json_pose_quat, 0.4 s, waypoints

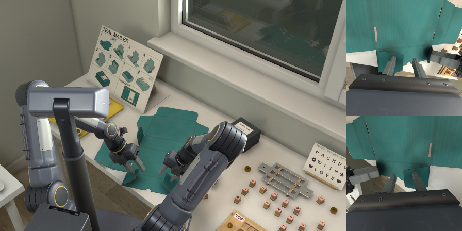R 392 -111 57, -2 51 -86, 2 -86 -51, 43. L 389 12 56, 1 -51 -86, 2 -86 51, 44. Base. Camera -648 -436 1343, 72 21 -66, 28 -96 0
{"right": {"position": [0.392, -0.111, 0.057], "rotation": [0.266, -0.964, -0.014, 0.006], "gripper": 0.043}, "left": {"position": [0.389, 0.012, 0.056], "rotation": [0.266, 0.964, 0.011, 0.004], "gripper": 0.044}, "base": [0.000, 0.000, 0.000]}

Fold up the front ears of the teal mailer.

{"right": {"position": [0.393, -0.100, 0.033], "rotation": [0.262, -0.965, -0.012, 0.005]}, "left": {"position": [0.388, 0.001, 0.032], "rotation": [0.262, 0.965, 0.011, 0.004]}}
